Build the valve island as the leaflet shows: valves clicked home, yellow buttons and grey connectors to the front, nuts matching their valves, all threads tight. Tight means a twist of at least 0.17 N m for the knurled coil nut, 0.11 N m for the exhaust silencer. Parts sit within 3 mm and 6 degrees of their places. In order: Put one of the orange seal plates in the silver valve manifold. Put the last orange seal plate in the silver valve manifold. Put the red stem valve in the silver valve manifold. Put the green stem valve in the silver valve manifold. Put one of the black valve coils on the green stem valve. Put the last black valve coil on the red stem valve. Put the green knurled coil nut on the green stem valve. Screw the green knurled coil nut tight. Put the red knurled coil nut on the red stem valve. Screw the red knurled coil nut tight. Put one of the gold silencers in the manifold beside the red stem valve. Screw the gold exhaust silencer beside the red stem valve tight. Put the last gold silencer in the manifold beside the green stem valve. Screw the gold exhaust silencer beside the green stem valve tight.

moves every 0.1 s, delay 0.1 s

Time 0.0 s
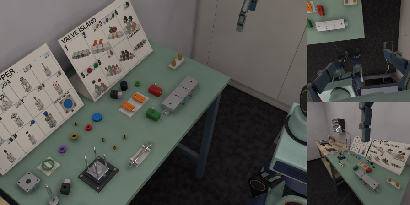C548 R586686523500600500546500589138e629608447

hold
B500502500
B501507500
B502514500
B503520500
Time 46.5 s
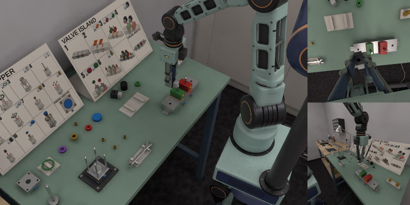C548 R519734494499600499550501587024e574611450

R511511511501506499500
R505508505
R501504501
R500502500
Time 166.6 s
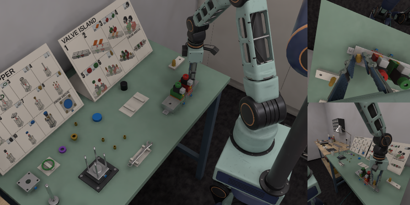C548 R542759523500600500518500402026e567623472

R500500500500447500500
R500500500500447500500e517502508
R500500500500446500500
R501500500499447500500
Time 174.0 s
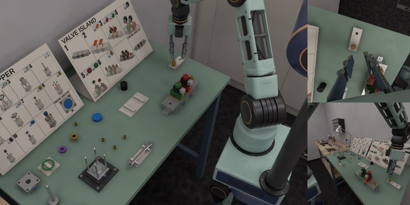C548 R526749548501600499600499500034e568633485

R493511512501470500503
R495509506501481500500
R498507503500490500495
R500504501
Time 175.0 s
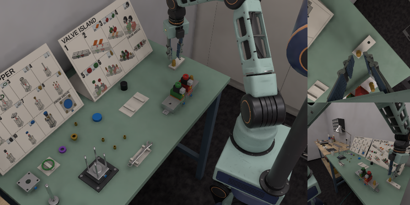C548 R523754553501600500591500540032e569641493

R500505500500499500500
R500511500
R500519500
R500522501
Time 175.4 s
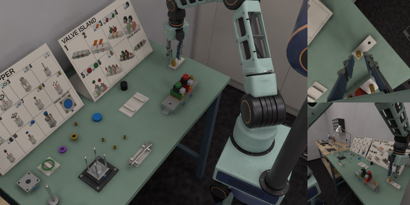C548 R523758553501600500591500541032e569642493

R500519500
R500511500
R500505500
hold
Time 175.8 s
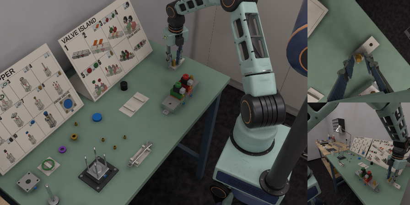C548 R524765553501600499591500541032e568645496

hold
R500500500501500501480
hold
R500499500500500500500
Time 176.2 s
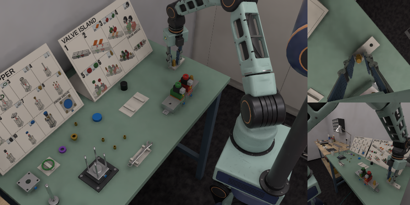C548 R523765553500600500591500541020e568645496

R500500500
hold
hold
R500500500500500500493
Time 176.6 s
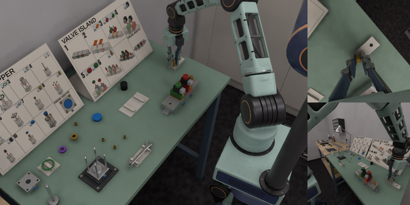C548 R523765553500600500591500541017e568645496

hold
hold
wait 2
R500494500500499500500
R500486498500496500500
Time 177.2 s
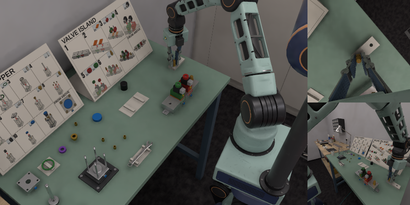C548 R523764553500600500591500542017e568645495

R500475492500482500500
R499469485500467500500e516483489
R498468476499456499500e519480486
R497471469499450499500e518480484
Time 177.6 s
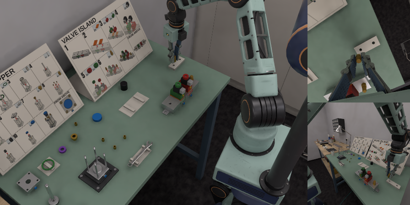C548 R523753549500600501571500570017e572639492

R497475465499448499500e518481483
R497479465499448500500
R497483465499448500500
R497485464499448499500
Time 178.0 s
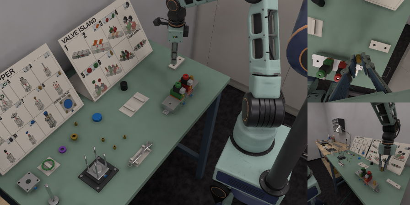C548 R522743534500600501499499600017e580631484

R496486464499448499500e515490489
R496487464499447500500e517492491
R497489463499448500500e516493490
R497490461499448500500e515495491
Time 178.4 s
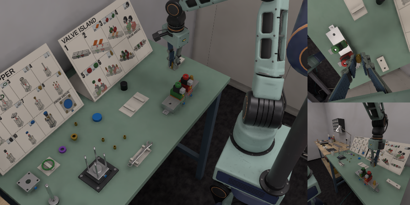C548 R521736515500600501422500562017e588624477

R496492460499447499500
R496496458499447499500
R496505457499448500500
R497515459499451500500
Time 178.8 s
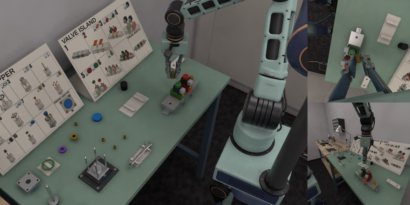C548 R519735497500600501401500487017e593623475

R497531474499466500500e499516522
R498543490499484500500
R499541498499495500500
R499529499500499501500
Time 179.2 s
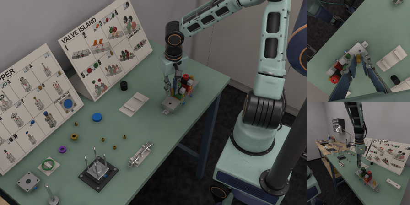C548 R518749490501600500411501455017e591629482

R500518499
R500510500
R500504501
R500502500
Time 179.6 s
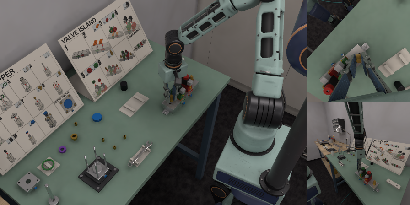C548 R518756490500600500411500455017e588632486

hold
hold
hold
R499503500
R499506499
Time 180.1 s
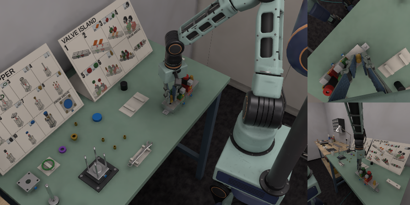C548 R518757490500600500411500455017e587632487

R499507499
R499506499
R500503500
hold
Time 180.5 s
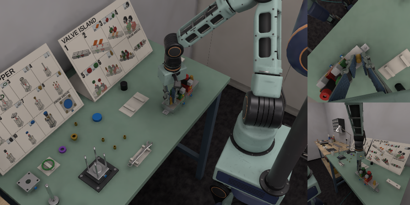C548 R518759490500600500411500455017e586633488

hold
R500501500500515500500
R500501500500532500500
R500501500500545500500
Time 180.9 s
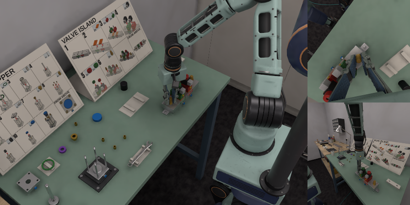C548 R518759490500600500403500477017e584631486

R500501500500552500500e487489486
R500501500500555500500
R500501500499556500500
R500501500500556500500
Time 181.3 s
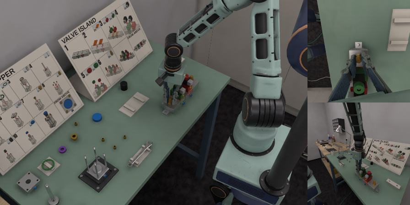C548 R518759490500600499416500555017e578626479

R500501500500557500500
R500501500500556500500
R500501500500556500500
R500501500500556500500e487494488
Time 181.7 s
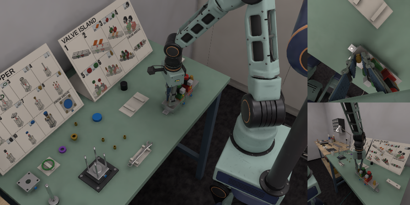C548 R518759490499600500487500599017e571621471

R500501500500556500500
R500501500499555500500
R500501500499556500500
R500501500500557500500
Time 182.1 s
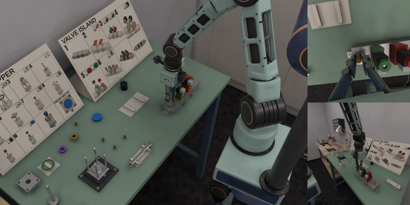C548 R518759490499600500566501575017e566619466

R500501500500556500500
R500501500500556500500
R500501500500556500500e491498490
R500500500500556500500
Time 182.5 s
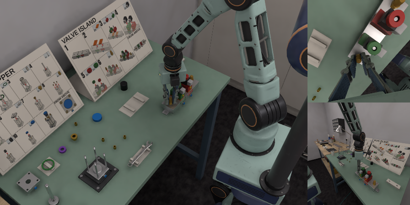C548 R518759490500600500600500500017e560618460

R500500500500556500500
R500500500500556500500
R500500500500556501500
R500500500500555501500
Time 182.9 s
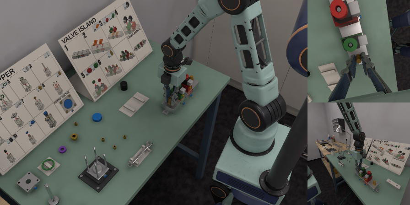C548 R518759490500600500573500432017e557618457

R500500500500554500500
R500500500500547500500e492500494
R500500500500538500500
R500500501500522500500
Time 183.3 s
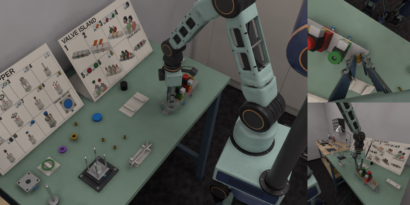C548 R518760490500600500507500400017e553618453

hold
R500500500500501500500
hold
R500500500500500500515
R500500501500500500509
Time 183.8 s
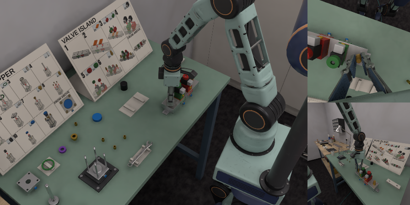C548 R518760490500600500494500400017e552618452

hold
hold
R500500499500498500500
R500500499500485500500
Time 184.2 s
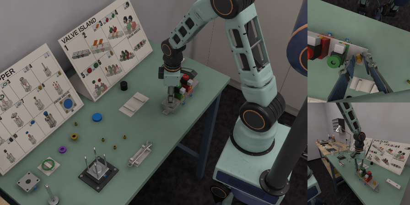C548 R518760490500600500494500400026e552618452

R500499499500469500500
R501498500500456500500
R500498500499448500500
R500499500499445499500
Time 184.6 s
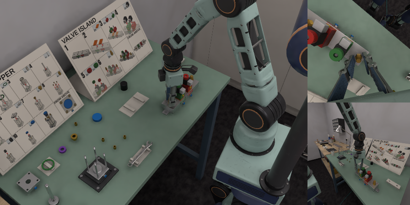C548 R518759490500600500535500406026e554617454

R500500500500444500500e512501511
R500500500500444500500
R501500500500444500500
R500500500500444500500
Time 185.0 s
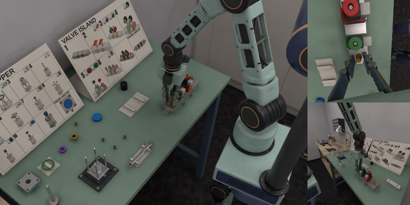C548 R518759490500600500593500464026e559618458

R500500500500444500500
R500500500500444500500e512503513
R500500500500444500500
R500500500500445500500
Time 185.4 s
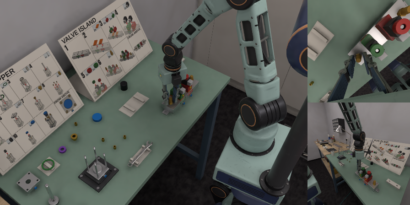C548 R518759490500600500588500547026e563618463

R500500500500444499500
R500500500500444499500
R499500500499445500500e515506516
R500500500499444500500
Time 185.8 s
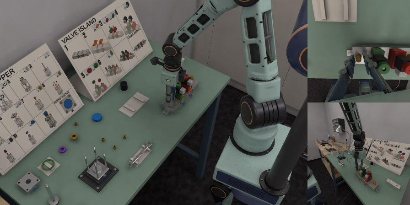C548 R518759490501600500513500599026e570621470

R500500501500444500500
R500501500500444500500
R500501500500444500500e516510517
R500500500500444500500
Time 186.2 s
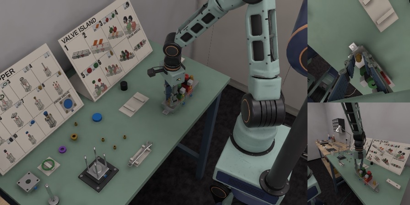C548 R518759490501600500442501581026e574623474

R500500500500445500500
R500501500500445500500
R500502500500445500500e516515519
R500502500500452500500
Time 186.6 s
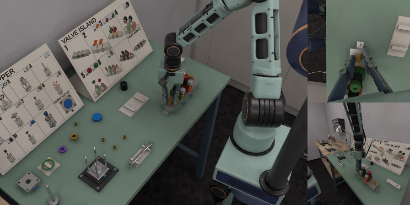C548 R518759490501600500400501500026e582630484

R500501500500463500486
R500501499500479500500
hold
R500500500
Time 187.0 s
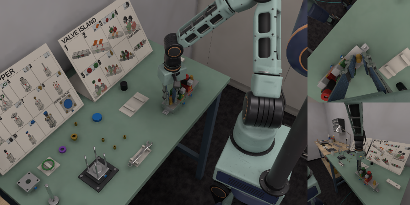C548 R518759490500600500411500455018e585633487

hold
R500500500500500500493
R500500500500503500500
R500500500500516500500
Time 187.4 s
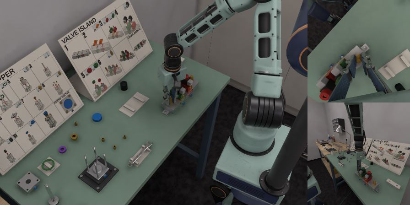C548 R518759490501600500411500455017e585633487

R500500500500530500500
R500500500500543500500
R500500500500552500500e488488486
R500500500500555500500
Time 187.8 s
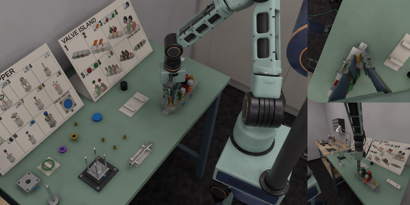C548 R518759490500600500400500505017e580628482

R500500500500556500500
R500500500500556500500
R500500500500556500500
R501500500500556500500
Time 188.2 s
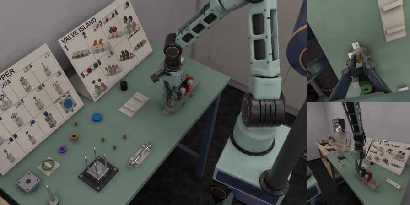C548 R518759490500600499430500572017e575624476

R501500500500556500500e487493486
R500500500500556500500
R500500500500555499500
R501500500500556499500
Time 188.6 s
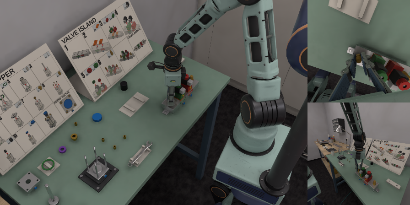C548 R518759490500600500508500600017e569621470

R501500500500556500500
R501500500500556500500e490497489
R501500500500556500500
R501500499500556500500
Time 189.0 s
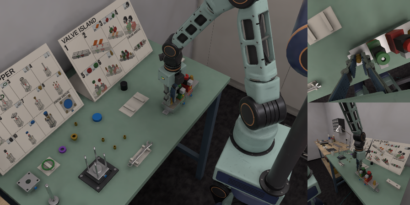C548 R518760490500600500580500559017e564619464

R500500499500556500500
R500500499500556500500
R500500500500556500500e491499491
R500500500500555500500
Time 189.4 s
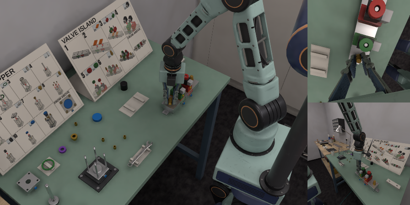C548 R518760490500600500598500478017e559618459

R500500500500555500500
R500500500500556500500
R500500500500555500500
R500500500500548500500
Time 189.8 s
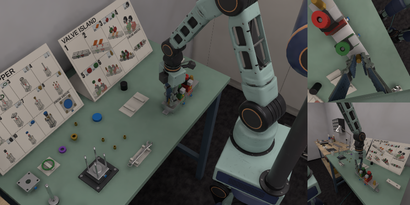C548 R518760490500600500539500408017e553618453

R500500500500537500500e495500496
R500500500500521500500
R500500500500507500500
R500500500500501500500
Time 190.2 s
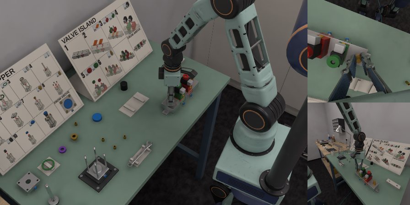C548 R518760490500600500495500400017e552618452

hold
R500500500500500500515
R500500500500500500509
hold
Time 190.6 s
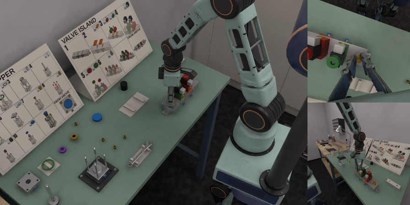C548 R518760490500600500494500400025e552618452

hold
R500500500500497500500
R500499500500485500500
R500499500500470500500
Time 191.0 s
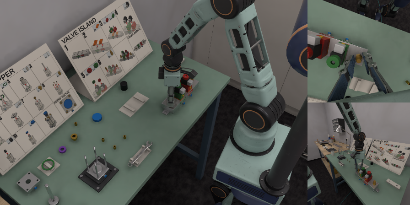C548 R518759490500600500504500400026e552618452

R500499500500457500500
R500498500500448500500
R500499500500444500500
R501500500500443500500
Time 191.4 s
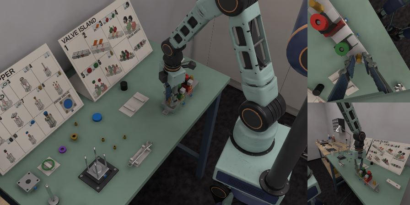C548 R518759490500600500562500422026e555617454

R500500500500444500500e512501512
R500500500500445500500
R500500500500445499500
R500500499500444499500
